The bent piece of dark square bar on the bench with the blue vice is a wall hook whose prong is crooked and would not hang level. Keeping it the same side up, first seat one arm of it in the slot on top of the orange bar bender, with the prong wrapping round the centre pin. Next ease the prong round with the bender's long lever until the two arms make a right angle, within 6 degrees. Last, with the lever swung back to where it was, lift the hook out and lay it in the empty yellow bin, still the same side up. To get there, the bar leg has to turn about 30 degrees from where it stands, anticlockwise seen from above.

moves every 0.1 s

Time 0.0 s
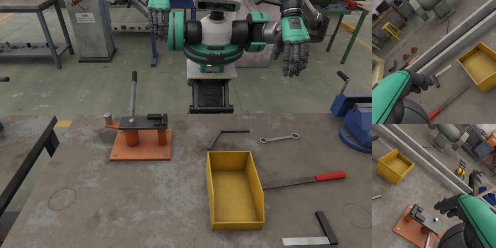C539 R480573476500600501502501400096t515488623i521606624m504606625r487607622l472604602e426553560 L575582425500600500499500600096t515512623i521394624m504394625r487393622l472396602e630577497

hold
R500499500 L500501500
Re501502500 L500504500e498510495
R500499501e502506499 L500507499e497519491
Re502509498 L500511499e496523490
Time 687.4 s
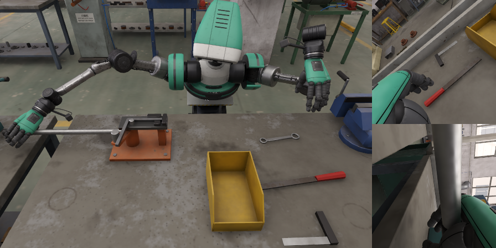C539 R331665421431567473515476404020t515529624i521565625m504565625r488566622l473568609e424616505 L604616426500600500499500600096t515512623i521394624m504394625r487393622l472396602e641634486

hold
Rt501508499
hold
hold
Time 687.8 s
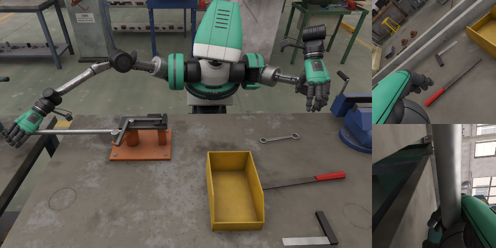C539 R331665421431567473515476404020t515529624i521565625m504565625r488566622l473568609e424616505 L604616426500600500499500600096t515512623i521394624m504394625r487393622l472396602e641634486

R505500487504505500500
hold
hold
hold
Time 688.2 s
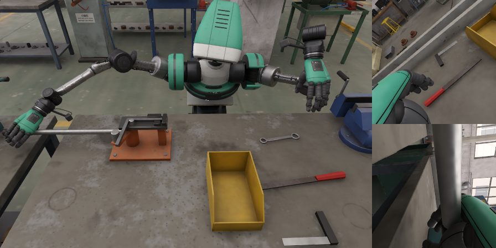C539 R331665421431567473515476404020t515529624i521565625m504565625r488566622l473568609e424616505 L604616426500600500499500600096t515512623i521394624m504394625r487393622l472396602e641635486

hold
hold
hold
R505501487t501507499
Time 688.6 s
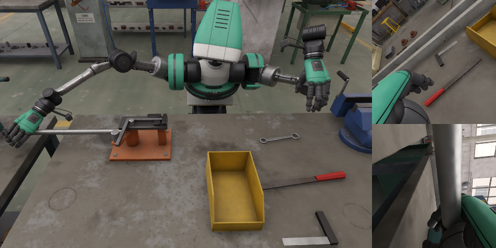C539 R331665421431567473515476404020t515529624i521565625m504565625r488566622l473568609e424616505 L604616426500600500499500600096t515512623i521394624m504394625r487393622l472396602e641634486

hold
hold
hold
hold
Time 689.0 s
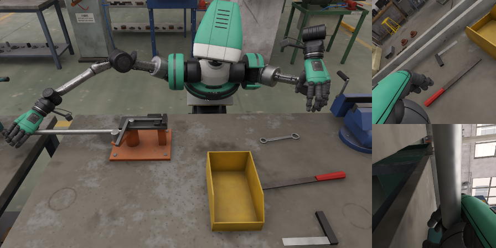C539 R331665421431567473515476404021t515529624i521565625m504565625r488566622l473568609e424616505 L604616426500600500499500600096t515512623i521394624m504394625r487393622l472396602e641634486

hold
hold
Rt500507500
R505500487
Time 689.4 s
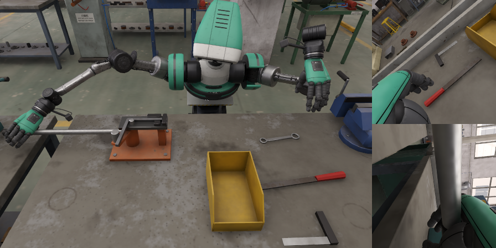C539 R331665421431567473515476404021t515529624i521565625m504565625r488566622l473568609e424616505 L604616426500600500499500600096t515512623i521394624m504394625r487393622l472396602e641635486

hold
Rt501509499
hold
hold
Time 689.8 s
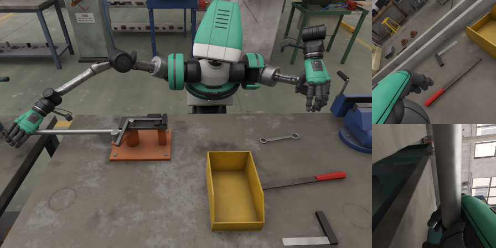C539 R331665421431567473515476404022t514527625i521565625m504565625r488566622l473568609e424616505 L604616426500600500499500600096t515512623i521394624m504394625r487393622l472396602e641634486

Rt502510498
hold
hold
hold
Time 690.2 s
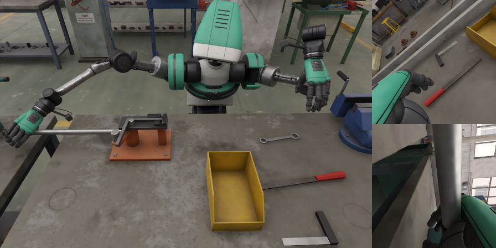C539 R331665421431567472515476404020t515530624i521565625m504565625r488566622l473568609e424616505 L604616426500600500499500600096t515512623i521394624m504394625r487393622l472396602e641634486

hold
hold
hold
Rt501507499
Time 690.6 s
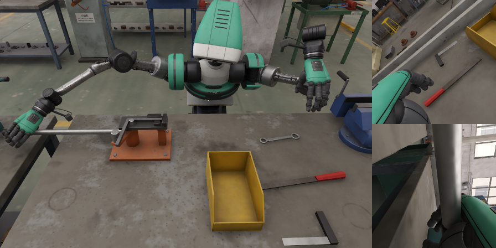C539 R331665421431567472515476404020t515530624i521565625m504565625r488566622l473568609e424616505 L604616426500600500499500600096t515512623i521394624m504394625r487393622l472396602e641634486

Rt501506500
hold
hold
hold
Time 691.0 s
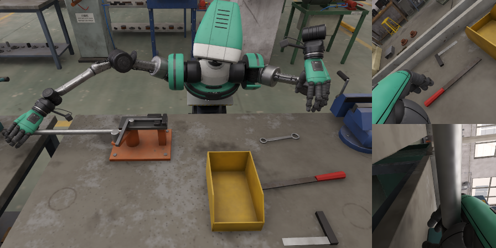C539 R331665421431567473515476404022t515528625i521565625m504565625r488566622l473568609e424616505 L604616426500600500499500600096t515512623i521394624m504394625r487393622l472396602e641634486

hold
hold
hold
Rt501510498
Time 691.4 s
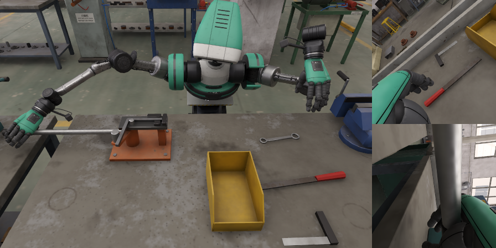C539 R331665421431567473515476404022t515527625i521565625m504565625r488566622l473568609e424616505 L604616426500600500499500600096t515512623i521394624m504394625r487393622l472396602e641634486

hold
hold
hold
hold
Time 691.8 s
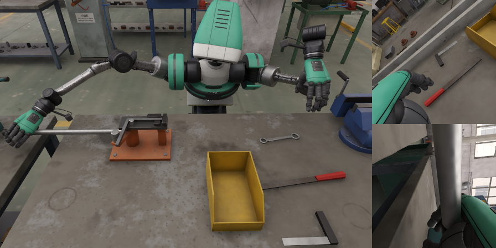C539 R331665421431567473515476404020t515530624i521565625m504565625r488566622l473568609e424616505 L604616426500600500499500600096t515512623i521394624m504394625r487393622l472396602e641634486

R505500487
Rt501506499
Rt501506500
R505500487504505499500
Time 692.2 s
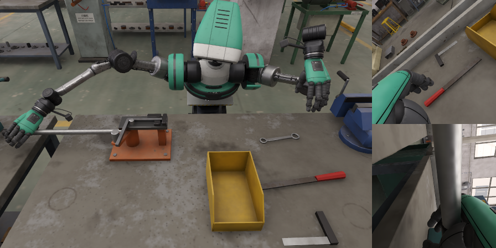C539 R331665421431567473515476404020t515529624i521565625m504565625r488566622l473568609e424616505 L604616426500600500499500600096t515512623i521394624m504394625r487393622l472396602e641634486

hold
hold
hold
hold
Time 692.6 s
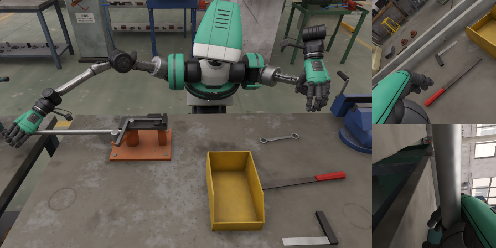C539 R331665421431567472516476404022t515527625i521565625m504565625r488566622l473568609e424617505 L604616426500600500499500600096t515512623i521394624m504394625r487393622l472396602e641634486

Rt501509499
hold
R505501487t501510498
hold
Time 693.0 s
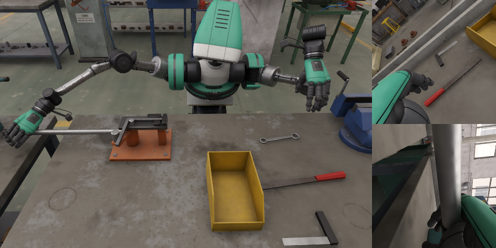C539 R331665421431567472515476404022t515528625i521565625m504565625r488566622l473568609e424617505 L604616426500600500499500600096t515512623i521394624m504394625r487393622l472396602e641634486

hold
hold
hold
R505500487
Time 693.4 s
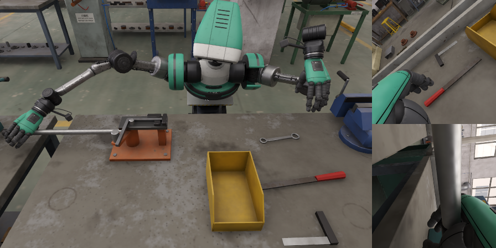C539 R331665421431567472515476404020t515530624i521565625m504565625r488566622l473568609e424617505 L604616426500600500499500600096t515512623i521394624m504394625r487393622l472396602e641634486

Rt501507500
hold
hold
R505500486t501508499
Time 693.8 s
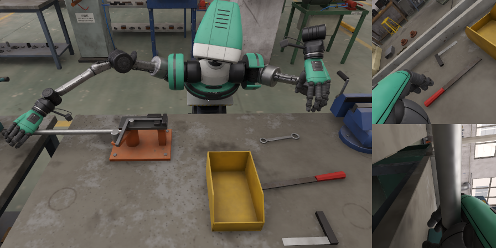C539 R331665421431567472516476404022t515528625i521565625m504565625r488566622l473568609e424617505 L604616426500600500499500600096t515512623i521394624m504394625r487393622l472396602e641635486

hold
hold
Rt501509499
hold
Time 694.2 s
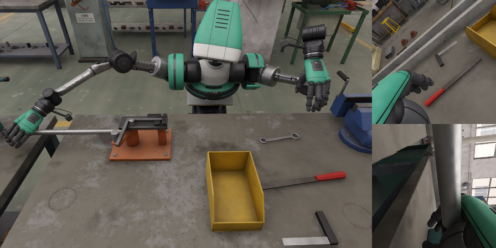C539 R331665421431567472516476404021t515528625i521565625m504565625r488566622l473568609e424617505 L604616426500600500499500600096t515512623i521394624m504394625r487393622l472396602e641634486

R506501486
hold
hold
hold
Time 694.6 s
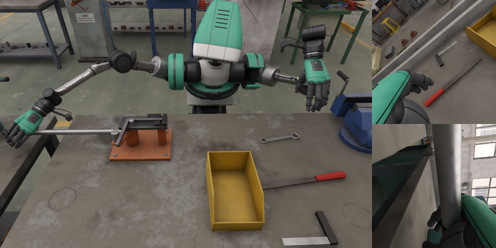C539 R331665421431567472516476404022t515528625i521565625m504565625r488566622l473568609e424617505 L604616426500600500499500600096t515512623i521394624m504394625r487393622l472396602e641634486

Rt501509498
hold
hold
Rt501508499
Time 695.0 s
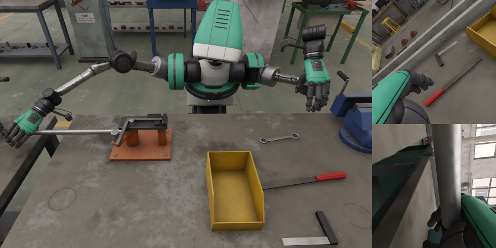C539 R332665421431567472516476404020t515530624i521565625m504565625r488566622l473568609e424617505 L604616426500600500499500600096t515512623i521394624m504394625r487393622l472396602e641635486

hold
hold
R505501486505505500500
hold
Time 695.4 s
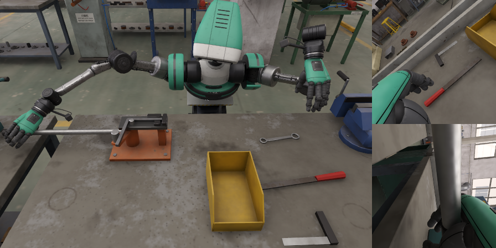C539 R332665421431567472516476404021t515529624i521565625m504565625r488566622l473568609e424617504 L604616426500600500499500600096t515512623i521394624m504394625r487393622l472396602e641635486

hold
Rt501508500
hold
hold
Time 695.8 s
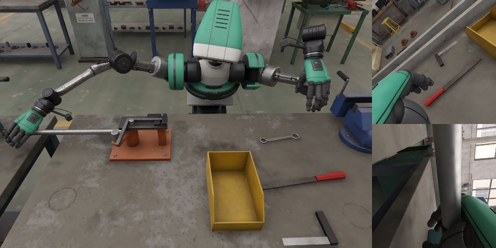C539 R332665421431567472517476404022t515528625i521565625m504565625r488566622l473568609e424617504 L604616427500600500499500600096t515512623i521394624m504394625r487393622l472396602e641635486

hold
hold
Rt502510498
hold
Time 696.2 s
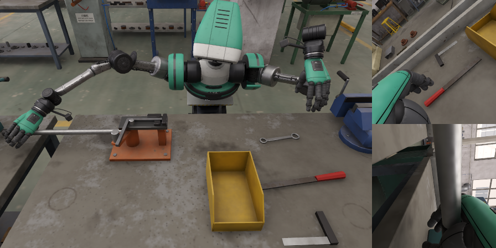C539 R332665421431567472517476404022t515528625i521565625m504565625r488566622l473568609e424617504 L604616427500600500499500600096t515512623i521394624m504394625r487393622l472396602e641635486

R506501486t502510498
hold
hold
Rt501508499
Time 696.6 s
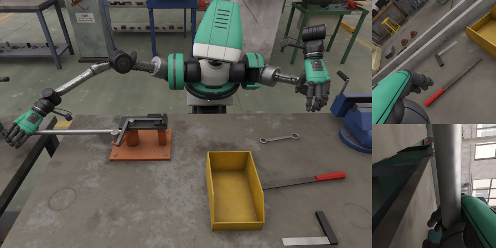C539 R332665421431567472517476404020t515530624i521565625m504565625r488566622l473568609e424617504 L604616426500600500499500600096t515512623i521394624m504394625r487393622l472396602e641635486

hold
hold
Rt501507499
hold
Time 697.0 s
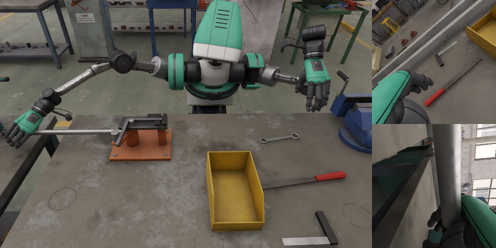C539 R332665421431567472516476404020t515530624i521565625m504565625r488566622l473568609e424617504 L604616426500600500499500600096t515512623i521394624m504394625r487393622l472396602e641635486

Rt501507500
hold
hold
hold
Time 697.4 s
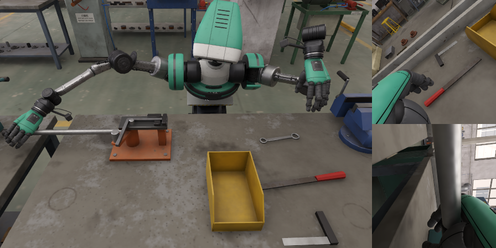C539 R332665421431567472516477404022t515528625i521565625m504565625r488566622l473568609e424617504 L604616426500600500499500600096t515512623i521394624m504394625r487393622l472396602e641635486

hold
R506500486
hold
Rt502510498
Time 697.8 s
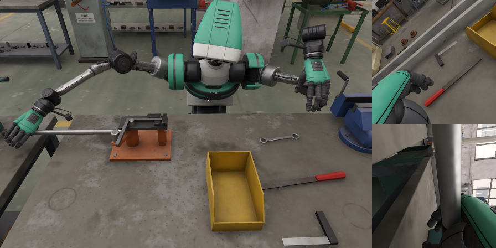C539 R332665421431567472516477404022t515527625i521565625m504565625r488566622l473568609e424617504 L604616426500600500499500600096t515512623i521394624m504394625r487393622l472396602e641635486

R506500485
hold
Rt501509499
hold
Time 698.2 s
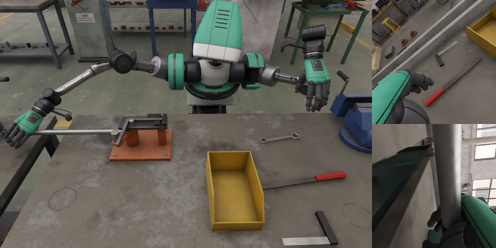C539 R332665421431567472517476404020t515529624i521565625m504565625r488566622l473568609e424617504 L604616427500600500499500600096t515512623i521394624m504394625r487393622l472396602e641634486

hold
Rt501509499
hold
hold
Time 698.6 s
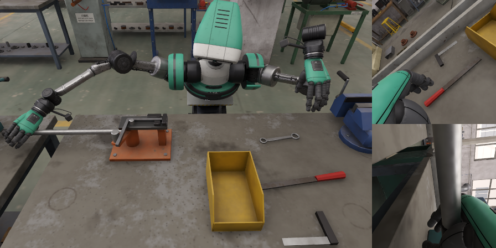C539 R332665421431567471517476404022t515528625i521565625m504565625r488566622l473568609e424617504 L604616427500600500499500600096t515512623i521394624m504394625r487393622l472396602e641635486

hold
hold
hold
R506501485
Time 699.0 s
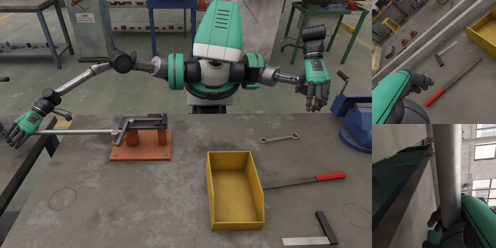C539 R332665421431567471517476404022t515528625i521565625m504565625r488566622l473568609e424617504 L604616427500600500499500600096t515512623i521394624m504394625r487393622l472396602e641635486

hold
hold
Rt500510498
hold
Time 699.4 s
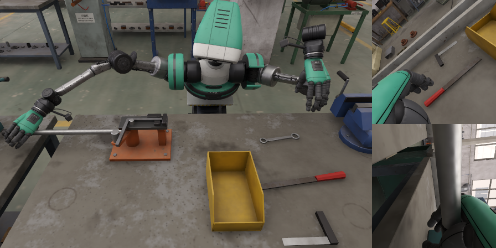C539 R332665420431567471517476404021t515529624i521565625m504565625r488566622l473568609e424617504 L604616427500600500499500600096t515512623i521394624m504394625r487393622l472396602e641635486

hold
Rt501509499
hold
Rt501508499
